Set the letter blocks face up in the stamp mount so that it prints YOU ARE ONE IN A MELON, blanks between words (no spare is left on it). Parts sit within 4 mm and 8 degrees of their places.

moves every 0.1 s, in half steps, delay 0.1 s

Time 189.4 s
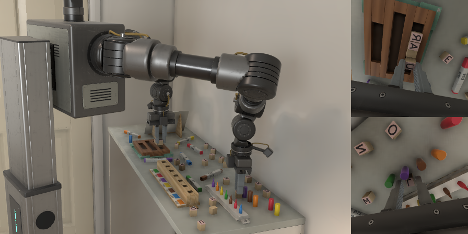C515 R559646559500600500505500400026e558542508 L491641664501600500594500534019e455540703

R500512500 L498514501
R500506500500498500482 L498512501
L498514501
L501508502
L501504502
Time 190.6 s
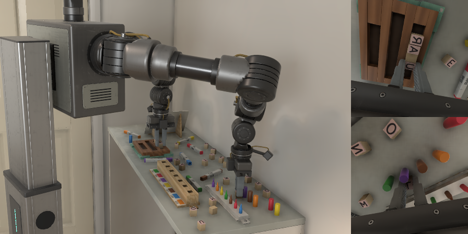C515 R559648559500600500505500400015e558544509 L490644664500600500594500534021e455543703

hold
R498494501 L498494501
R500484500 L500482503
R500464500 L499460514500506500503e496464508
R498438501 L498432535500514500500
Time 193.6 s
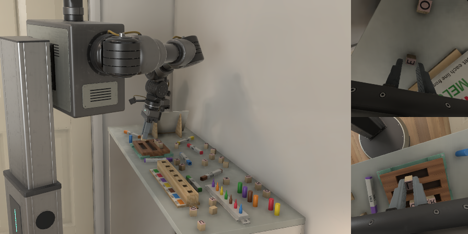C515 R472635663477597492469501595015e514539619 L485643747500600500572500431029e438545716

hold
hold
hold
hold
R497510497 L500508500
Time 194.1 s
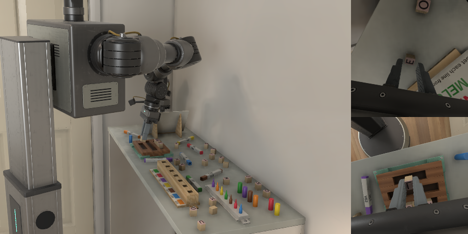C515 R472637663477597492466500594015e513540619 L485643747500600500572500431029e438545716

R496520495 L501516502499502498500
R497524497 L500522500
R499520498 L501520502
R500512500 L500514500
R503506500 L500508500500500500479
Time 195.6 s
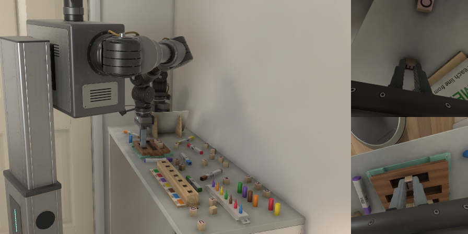C515 R472643663500600500466500594015e505542623 L485648747501600500572499430019e440549715

hold
hold
R500500500
hold
hold
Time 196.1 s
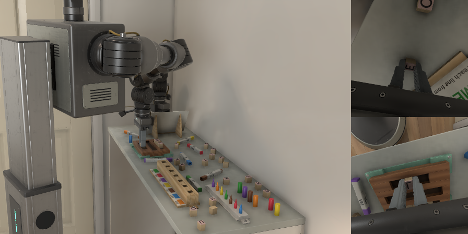C515 R472644663500600500466500594015e505543623 L485648747501600500572499430019e440549715

R500500500500500500511
hold
hold
hold
R500494497 L499492498
R500482497 L499480498501500502500
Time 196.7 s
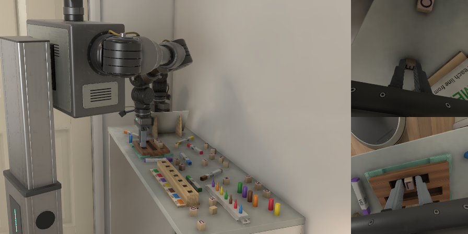C515 R472644663500600499466501594026e505543623 L485648747500600500572499430019e440549715

R508460485503508500503 L500456500
R518434466503520500500 L500430497500498500500
R535422439500534500500 L499408480500492500500
R550428413500548500500 L496400449500482500500
R562450397500558500500 L489400413498470501500
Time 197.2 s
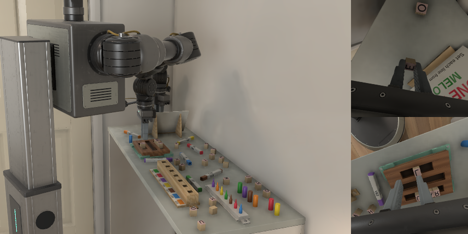C515 R475632656500600501478499598029e514535619 L485635746500600500573500432019e435538719

R570476391500564500500e593474427 L484400382498460501500e448430523
R576494391498566501500e584478423 L483406362498452501500e464426510
R580500393498566501500 L482420355498448501500e488424495
R585500396498564501500 L481446354498448501500e504446489
R592502398498564501500 L481474354498448501500e521464482
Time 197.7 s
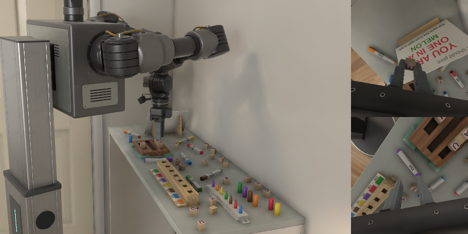C515 R493625630500600501532499595029e538529599 L482611717501600501592500461019e425520723

R600502402498564501500 L481506354498448501500e542484475
R604500406500562500500 L481536354497448503500e561512470
R611500408499562498500 L481564354496448501500e576544462
R618500410499562498500 L481586356497448500500
R624512414498562501500 L482596371500454500500
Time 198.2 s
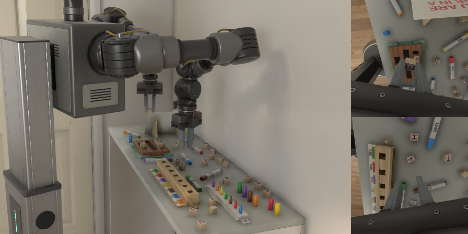C515 R519626605500600501578499562029e557529567 L477614680500600501600500506019e436519716

R625532415500562500500 L486598394500462500500
R610556425500554500500 L492580431498476501500
R588576443499542498500 L494556468497488500500
R557574465499528498500 L496530493
R525552486 L497512503
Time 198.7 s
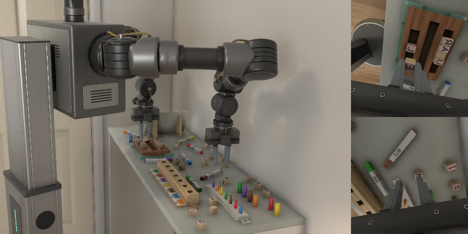C515 R548636585499600500599501517029e562536535 L474635657499600500594501534019e452538706

R506526498502504499500
R500510500
hold
hold
hold
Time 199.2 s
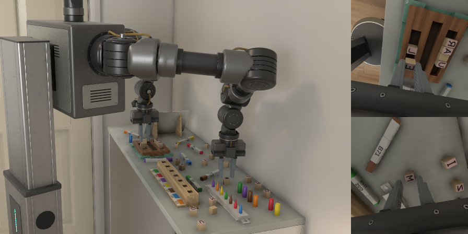C515 R552643583500600501599500511029e562541533 L474637657500600500594500534019e452540706

hold
hold
R498500501 L500500500
hold
R500498503
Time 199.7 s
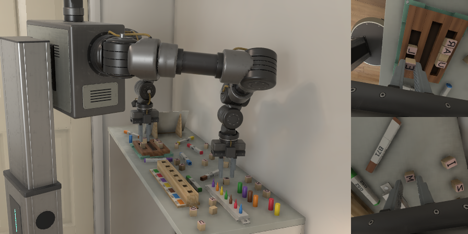C515 R552643583500600501599500511029e562541533 L474637657500600500594500534019e452540706

hold
hold
R499500498
hold
R502502499498496501500 L498506501
R503504500497490500500 L497514505502500499500
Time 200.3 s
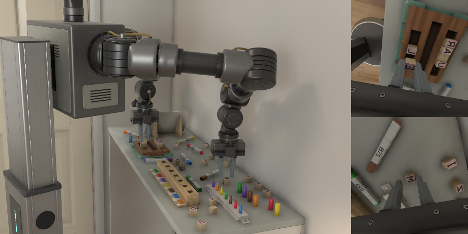C515 R552643584500600501599500511029e562541533 L474637657500600500594500534019e452540706

R503508500499488498500 L497520505
R502514499500492500500 L498518504
R500518497500496500500 L498516501
R500520497 L500514500
R500514500 L500514500
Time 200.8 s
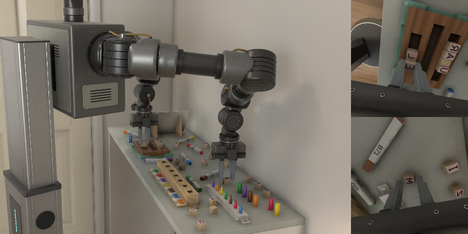C515 R552646583500600500598500518029e562543534 L473641658500600500594500534019e451543706

R501506502500500500479 L498512501
L498510501
L498506501
hold
R499500498
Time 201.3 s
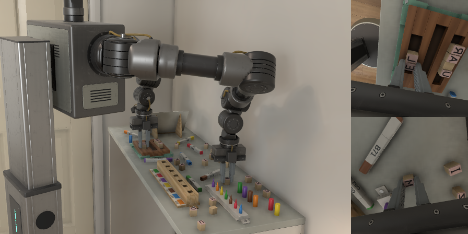C515 R552648583500600500598500518019e562544535 L473644658500600500594500534019e451545706

hold
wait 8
L498500501500500500510
L498500501500500500507
hold
L500500500
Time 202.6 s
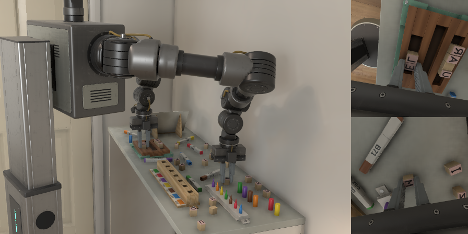C515 R552648583500600500598500518019e562544534 L473644659500600500594499534028e451545706

R502494499 L500494500
R502482499 L501484502
R500460500 L504464515498492501503e492462512
R497434503 L510438536497478500500
R483428514 L518416568496462498500
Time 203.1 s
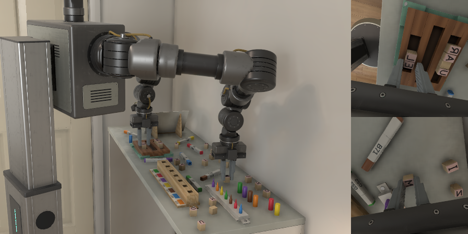C515 R553644583500600500598500518019e562541533 L474641660500600500593500536026e450542707

R462444532498498501500 L526408601493444495500
R438470557498496501500 L532408622492432494500
R415490580500494500500 L536410632492428494500
R400498592500492500500e488504628 L536422632494428492500e426450534
R394502595500492500500e476504641 L537444631494426492500
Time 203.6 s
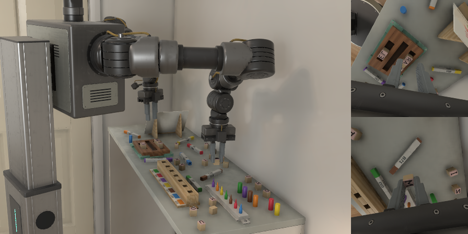C515 R541633594500600500598500520019e562536545 L480618685505600496565500576029e432526720

R394500595500494500500 L536468629496426493500
R394500595501494502500 L535486631498426491500
R396500596501494502500 L535504631501426489500
R396500596500494500500 L536518629502428490500
R393500596500492500500 L537538631502426490500
